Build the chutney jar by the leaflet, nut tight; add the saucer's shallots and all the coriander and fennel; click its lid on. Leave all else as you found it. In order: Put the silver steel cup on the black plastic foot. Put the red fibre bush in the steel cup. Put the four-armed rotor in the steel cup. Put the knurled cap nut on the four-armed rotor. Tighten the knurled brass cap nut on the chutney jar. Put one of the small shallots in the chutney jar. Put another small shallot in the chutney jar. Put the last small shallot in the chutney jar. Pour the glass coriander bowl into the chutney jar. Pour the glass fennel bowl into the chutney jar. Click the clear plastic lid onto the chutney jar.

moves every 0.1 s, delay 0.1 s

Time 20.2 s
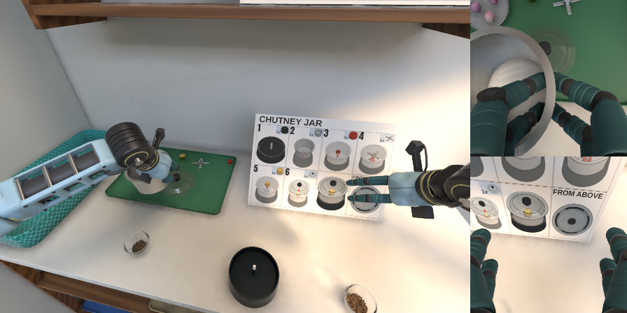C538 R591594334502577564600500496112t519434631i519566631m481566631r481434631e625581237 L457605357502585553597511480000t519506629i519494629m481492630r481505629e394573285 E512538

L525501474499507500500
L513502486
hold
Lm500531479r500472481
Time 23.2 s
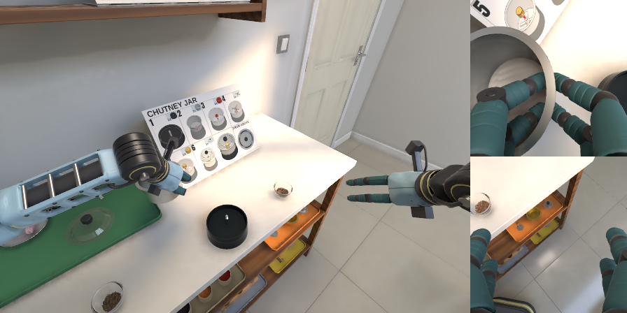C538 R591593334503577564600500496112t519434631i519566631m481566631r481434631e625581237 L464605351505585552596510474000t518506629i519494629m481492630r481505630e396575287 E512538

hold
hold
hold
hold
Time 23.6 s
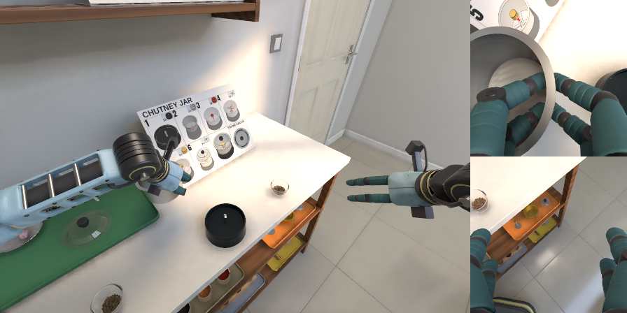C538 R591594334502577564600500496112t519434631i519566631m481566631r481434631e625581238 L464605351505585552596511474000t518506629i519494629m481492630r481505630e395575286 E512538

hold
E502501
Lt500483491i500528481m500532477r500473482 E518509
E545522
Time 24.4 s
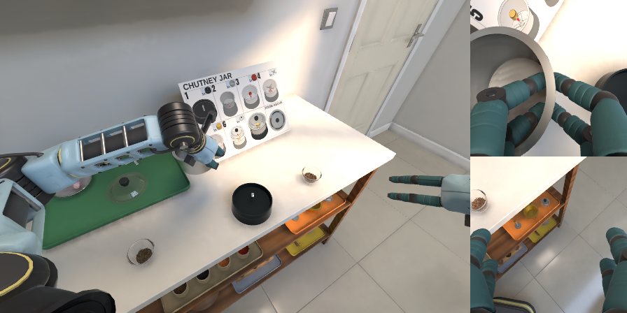C546 R616591309519577561595500470112t519434631i519566631m481566631r481434631e623578207 L497603358518585549586511450000t519506629i519494629m481493630r481505630e414572313 E527545

hold
hold
Lt500484491i500527481m500531477r500474482
hold
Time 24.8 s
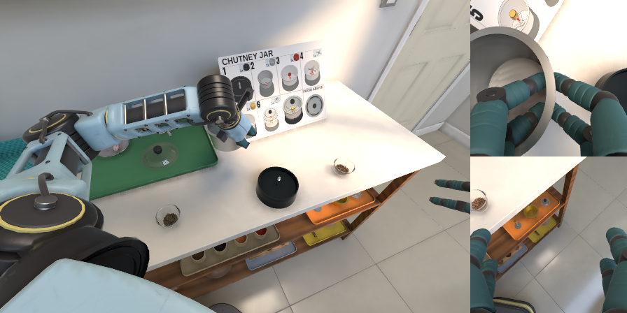C548 R622590299525577559592500462112t519434631i519566631m481566631r481434631e621577196 L509602359523585547581511442000t519506629i519494629m481493630r481505630e422571322 E532548

hold
L501499496t500485491
L508501483502503502500
L517503467503507504500
L526508448505511507500t499484492r500473482
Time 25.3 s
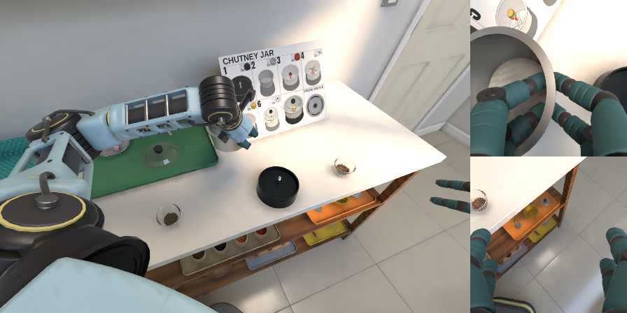C548 R622590299525577559592500462112t519434631i519566631m481566631r481434631e621577196 L510602357523585548580512441000t519506629i519494629m481493630r481505630e422571322 E532548

L532511436507514508500i500526481
L531514437507514507500i500528481m500532477
L526514447506511506500
L516510465
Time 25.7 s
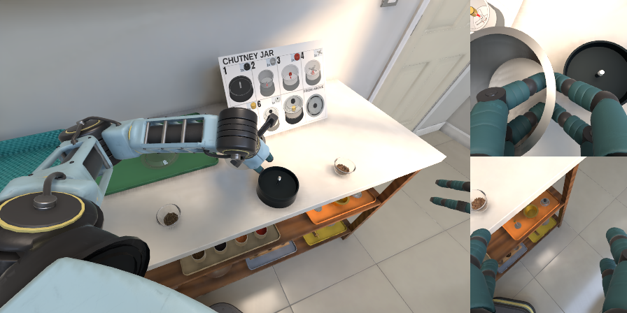C548 R622590299525577559592500461112t519434631i519566631m481566631r481434631e621577197 L520606338523583551569523431000t518506629i519494629m481493630r481505630e434578325 E532548

L508505481501504502500
hold
hold
hold
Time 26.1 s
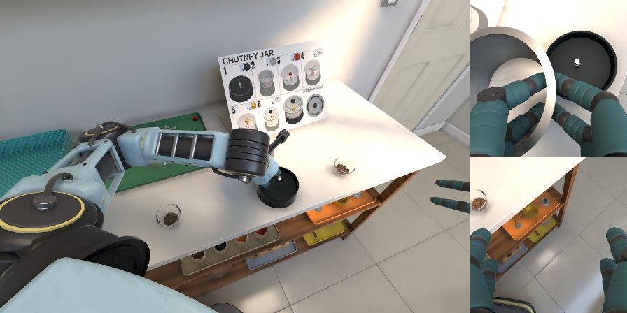C548 R622590299525577559592500462112t519434631i519566631m481566631r481434631e621577196 L522608333523583550566524429000t518506629i519494629m481493630r481505630e438580326 E532548

hold
L513499494
L528499489500500499500e533498509
L543499484500500498500e549494512
L550500482e554485514
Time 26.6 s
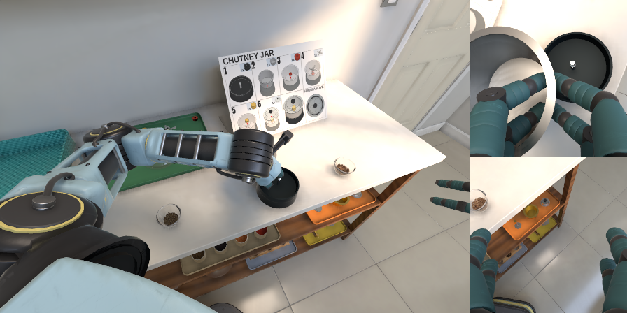C548 R622590299525577559592500462112t519434631i519566631m481566631r481434631e621577197 L525608332524583550566524429000t518506629i519494629m481493630r481505630e442581326 E532548

L549502482499500498500e552481511
L542504484e544479509
L528503489e530484505
Le516490503
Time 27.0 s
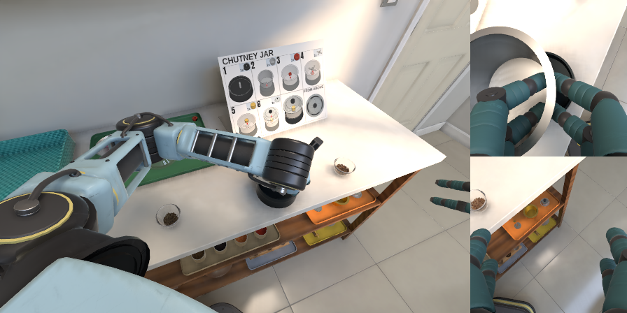C548 R622590299525577559592500461112t519434631i519566631m481566631r481434631e620577197 L540608327525583550567523429000t518506629i519494629m481493630r481505630e457576330 E532548

hold
L501499499500500499500
hold
Lm500532476
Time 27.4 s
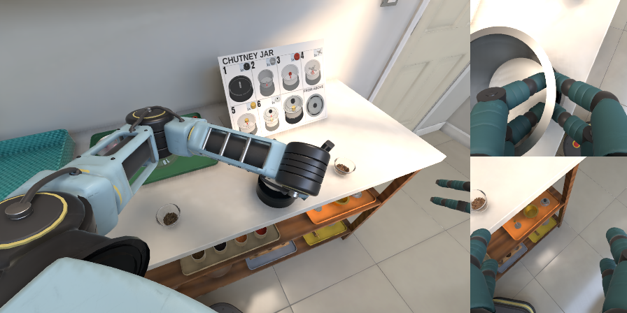C548 R622590299525577559592500462112t519434631i519566631m481566631r481434631e621577196 L544609325525583549567522429000t518506629i519494629m481493630r481505630e461573331 E532548

L499500499
L499503499
L498507499
L498510499
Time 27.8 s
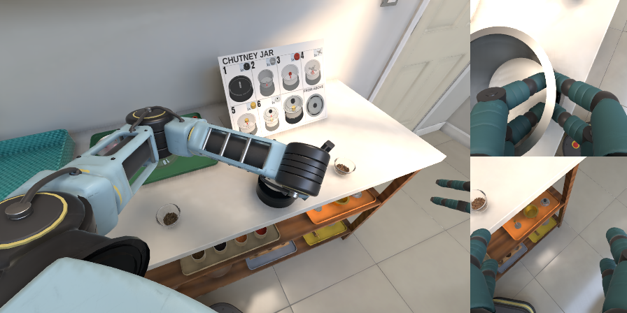C548 R622590299525577559592500462112t519434631i519566631m481566631r481434631e621577197 L544609325526583549567521429000t518506629i519494629m481493630r481505630e461573331 E532548

L498510500
L499507500
L499503500500500499500
L499501499
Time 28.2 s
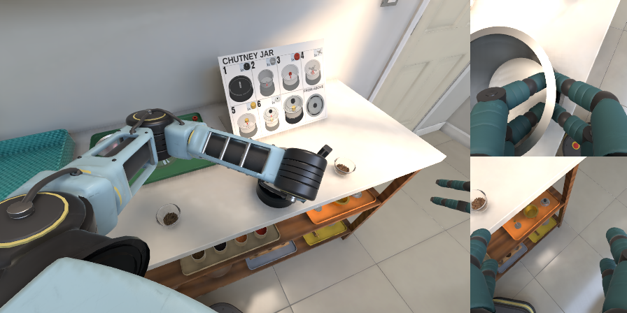C548 R622590299525577559592500462112t519434631i519566631m481566631r481434631e621577197 L544612326526583549567521429000t518506629i519494629m481493630r481505630e461575330 E532548

hold
hold
hold
hold
L499506500
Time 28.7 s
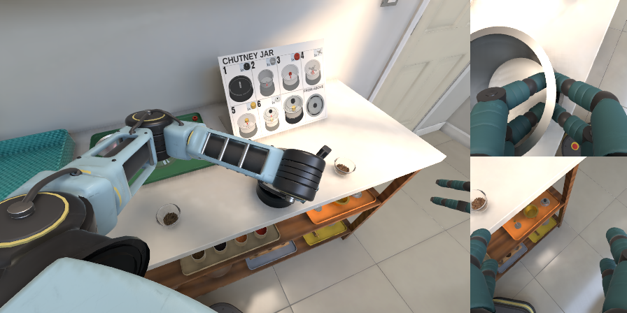C548 R622590299525577559592500462112t519434631i519566631m481566631r481434631e621577197 L544613325526583549567521429000t518506629i519494629m481493630r481505630e460575330 E532548

L499513500
L499520500
L499521499
L499516499
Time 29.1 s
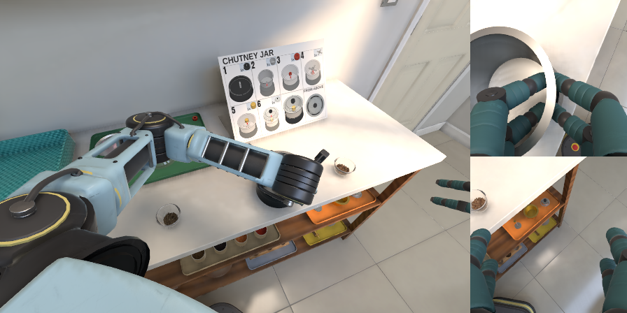C548 R622590299525577559592500462112t519434631i519566631m481566631r481434631e621577197 L544617326526583549567521429000t518506629i519494629m481493630r481505630e460577330 E532548

Lt500487494i500522487m500526483r500479488
Lt500496498i500508496m500510495r500493496
Lt500501500i500499500m500499500r500501500
Lt500503500i500497500m500497500r500503500
Lt500505500i500495500m500495500r500505500
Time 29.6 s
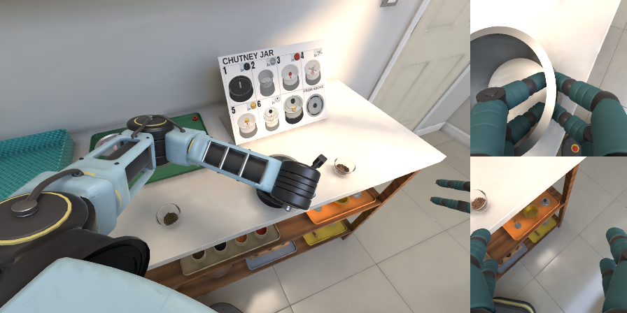C548 R622590299525577559592500462112t519434631i519566631m481566631r481434631e621577197 L544619326526583549567521429000t519508630i519492630m481491630r481506630e460577330 E532548

Lt500514501i500487501m500488500r500516501
Li500487501m500487500r500515501
Lt500509501i500490501m500491501r500511501
hold
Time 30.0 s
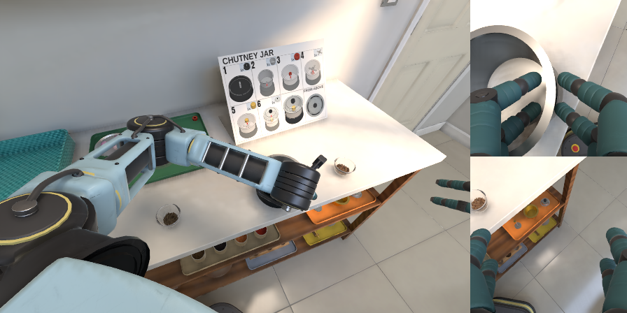C548 R622590299525577559592500462112t519434631i519566631m481566631r481434631e621577197 L544620325526583549567521429023t519520631i519481631m481480630r481520631e459578330 E532548

hold
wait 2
L499485500
L499469499
L498454499
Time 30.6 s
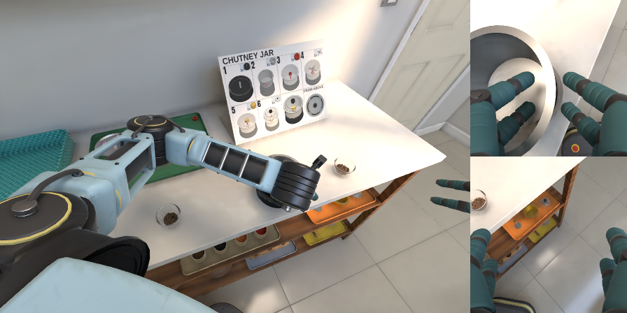C548 R622590299525577559592500462112t519434631i519566631m481566631r481434631e621577197 L544618326526583549567521429027t519522631i519478631m481477631r481522631e460576330 E532548

L496449500
L484456505
L469468513499499499500
L451483525499498498500
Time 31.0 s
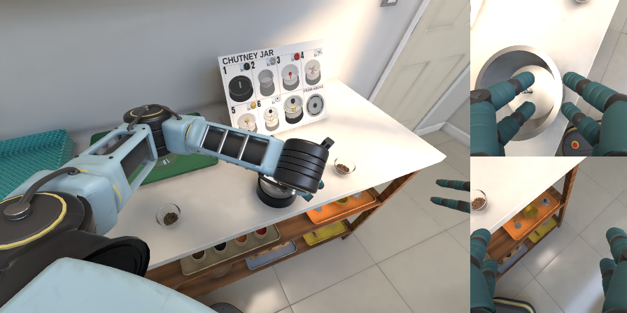C548 R622590299525577559592500462112t519434631i519566631m481566631r481434631e620577197 L542604326527583549567521429027t519522631i519478631m481478631r481522631e457571332 E532548

L439494537498497497500
L433502547498497497500
L432507553498497496500
L435510557499497496500
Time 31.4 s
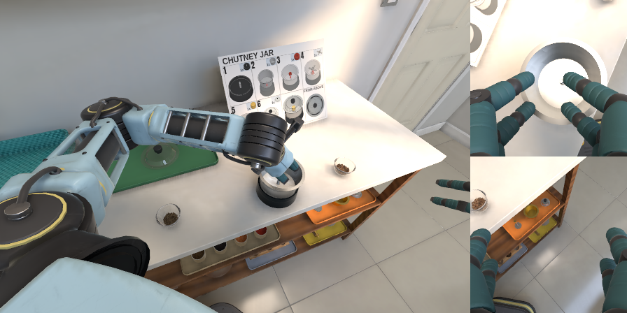C548 R622590299524577559592500462112t519434631i519566631m481566631r481434631e621577196 L527602335528583548569517430027t519522631i519478631m481478631r481522631e440568330 E532548

L438511561499496496500
L442512564499496496500
L444512567499496496500
L447513569499496496500
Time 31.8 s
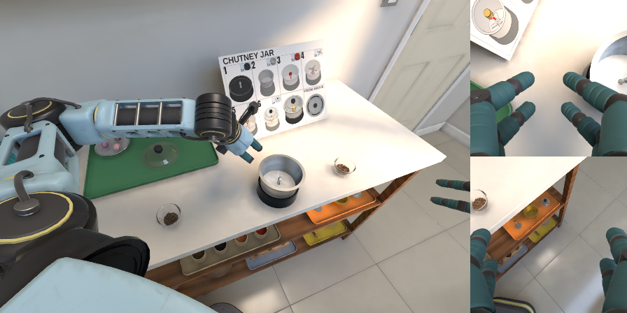C548 R622590299525577559592500462112t519434631i519566631m481566631r481434631e621577197 L507606356530583547573512432027t519522631i519478631m481478631r481522631e413561318 E532548

L449513570499496496500
L451513572499496496500
L453514573499497496500
L455514574499497496500
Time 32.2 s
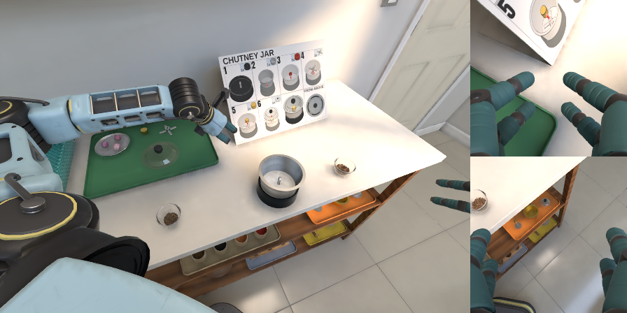C548 R622590299525577559592500462112t519434631i519566631m481566631r481434631e621577197 L492610378532583547575508435027t519522631i519478631m481478631r481522631e408559313 E532548

L457514575499497495500
L459515575499496495500
L460515575500496495500
L461515573500496496500e535515525
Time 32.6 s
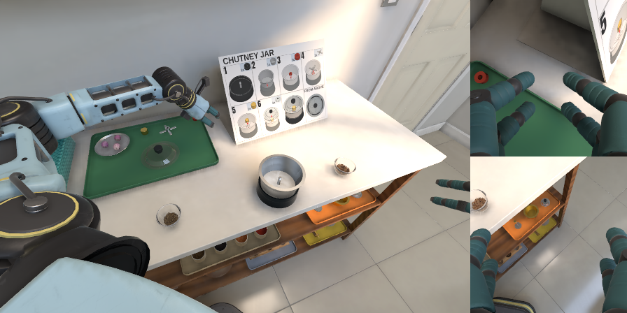C548 R622590299525577559592500462112t519434631i519566631m481566631r481434631e621577197 L480614398534582546577503437027t519522631i519478631m481478631r481522631e411561315 E532548

L464514567500497497500
L471511553
L479509537
L489505520501499500500
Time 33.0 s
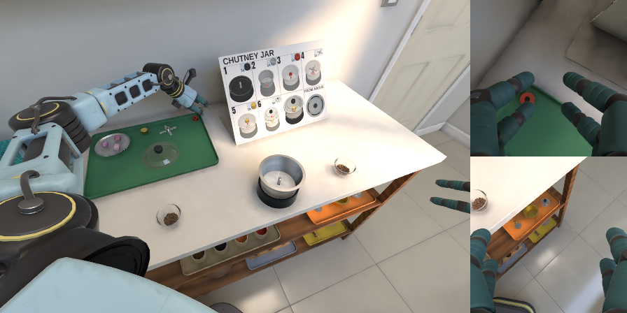C548 R622590299525577559592500462112t519434631i519566631m481566631r481434631e621577196 L469619420536581546579499439027t519522631i519478631m481478631r481522631e422566322 E532548

hold
L500501502
hold
hold
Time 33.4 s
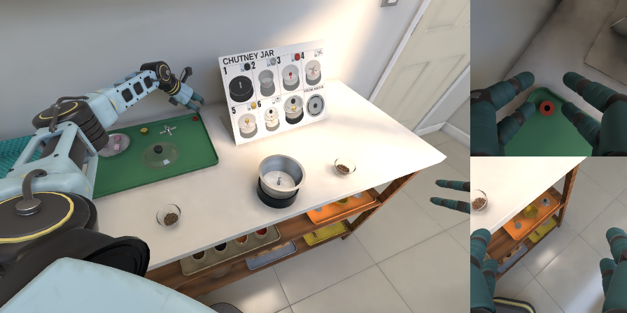C548 R622590299525577559592500462112t519434631i519566631m481566631r481434631e621577196 L465620425536581547580499440027t519522631i519478631m481478631r481522631e427567325 E532548

hold
L499513498
L498525497500500501500
L498533497
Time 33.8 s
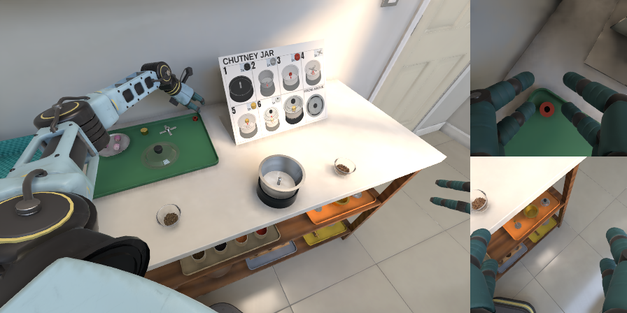C548 R622590299525577559592500462112t519434631i519566631m481566631r481434631e621577196 L466621425536581547580500440027t519522631i519478631m481478631r481522631e427567325 E532548

L499532497
L500522498
L500512498
hold
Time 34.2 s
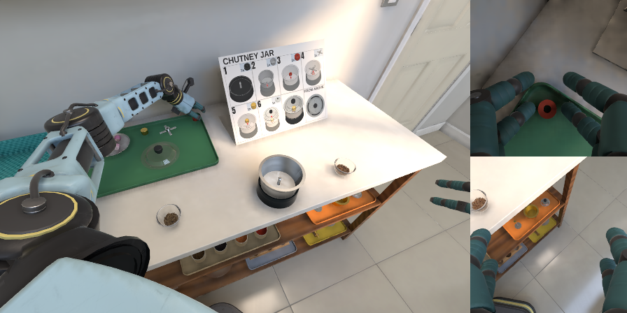C548 R622590299525577559592500462112t519434631i519566631m481566631r481434631e621577196 L465631425536581547580500440027t519522631i519478631m481478631r481522631e429571325 E532548

hold
hold
Lt500496500i500504500m500505500r500496500
hold
Lt500496500i500504500
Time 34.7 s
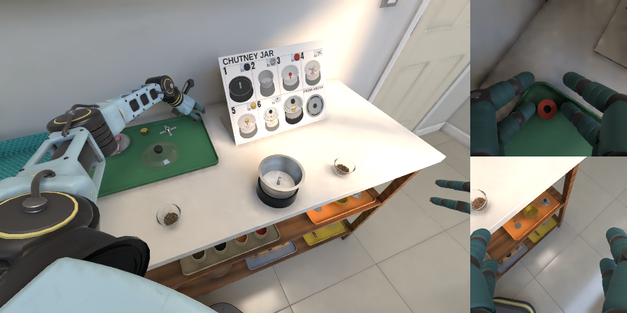C548 R622590299525577559592500462112t519434631i519566631m481566631r481434631e621577197 L465631425535581547580500440026t519521631i519479631m481478631r481522631e429571326 E532548

Lt500496500i500504500m500506499r500496500
Lt500496500i500504500m500506499r500496500
Lt500496500i500504500r500496500
Lt500496500i500504500m500505500r500496500
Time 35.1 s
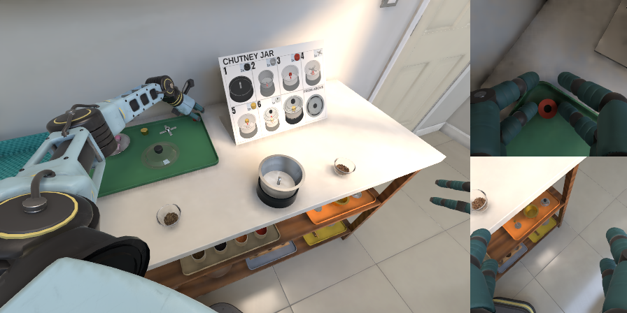C548 R622590299525577559592500462112t519434631i519566631m481566631r481434631e621577197 L465631425535581547580500440016t519516631i519483631m481481631r481518631e429571326 E532548

Lt500496500i500504500m500499500r500501500
Lt500496500i500504500m500499500
Lt500496500i500504500r500501500
Lt500496500i500504500
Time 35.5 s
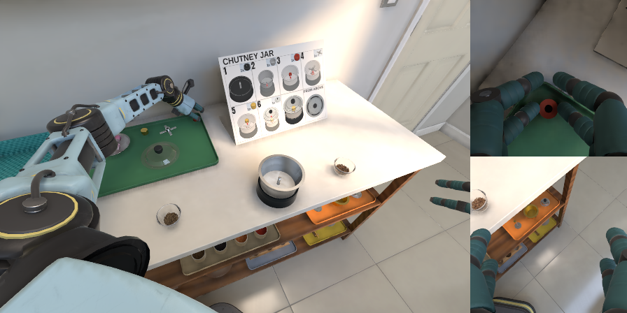C548 R622590299525577559592500462112t519434631i519566631m481566631r481434631e621577197 L465631425535581547580500440006t519511631i519488631m481483631r481518631e429571326 E532548

Lt500496500i500504500
Lt500496500i500504500
Lt500497500i500504500
Lt500499499i500502499m500502500r500499500
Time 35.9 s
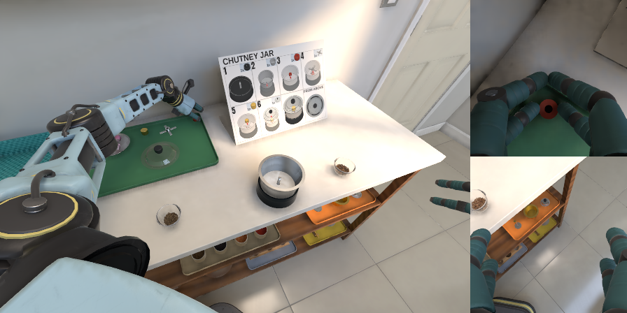C548 R622590299525577559592500462112t519434631i519566631m481566631r481434631e621577197 L465631425535581547580500440000t519506631i519492631m481483631r481518630e429571326 E532548

Lt500499498i500503498m500503499r500497499
Lt500497499i500504498m500504499r500496499
hold
Lt500497500
hold
Lt500498499
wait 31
L500504499
L500505499
hold
hold
hold
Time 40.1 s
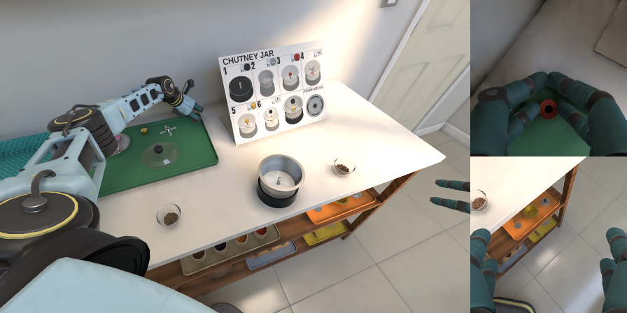C548 R622590299525577559592500462112t519434631i519566631m481566631r481434631e621577197 L465631425535581547580500440000t519506631i519492631m481483630r481517630e429571326 E532548

L499506499i500503499r500497500
Lt500499499m500503500
Lr500498500
Lt500499500i500502499m500502500
Lt500499500
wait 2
L500495499
L500482497
L503465488
L508449474500501500500
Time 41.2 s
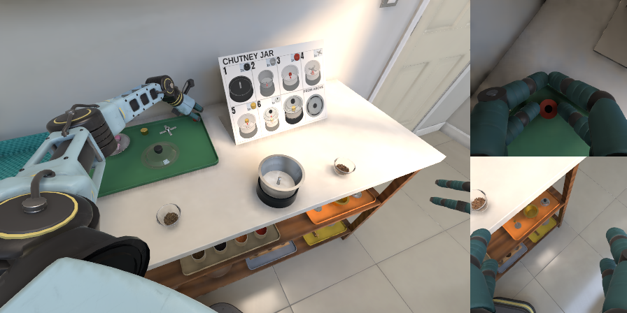C548 R622590299525577559592500462112t519434631i519566631m481566631r481434631e621577197 L465630425535581547580500440000t519506631i519492631m481483631r481518631e429571325 E532548

L515446454500503499500
L522450439500504499500
L529460428500504500500
L535468424499504500500
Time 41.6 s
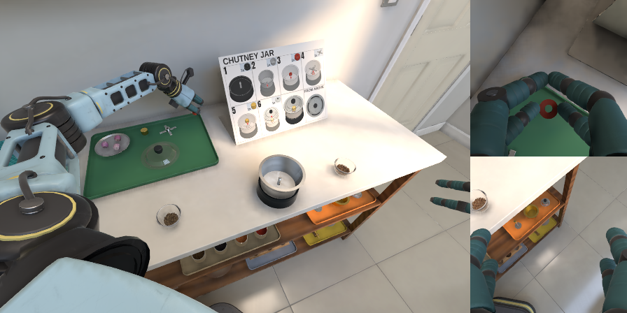C548 R622590299525577559592500462112t519434631i519566631m481566631r481434631e621577196 L470614412536581547579501438000t519506631i519492631m481483631r481518631e413561317 E532548

L540475422499505500500
L543479422499505499500
L547483422499505499500
L550486424499505499500
